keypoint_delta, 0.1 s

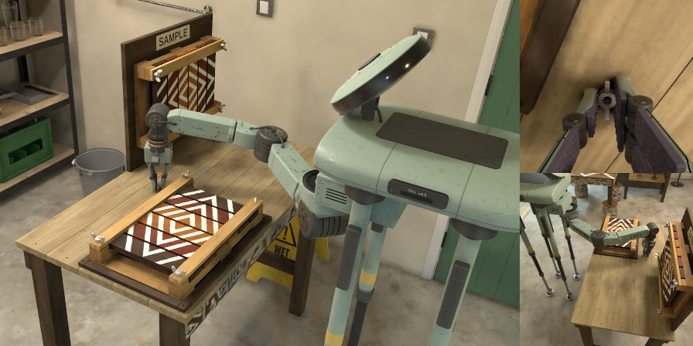R -265 985 1622, 0 100 -1, -100 0 -2, 14. Base. Camera 1006, 4 49 87, 100 -7 0

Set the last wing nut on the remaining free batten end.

R501479500492500499506500500
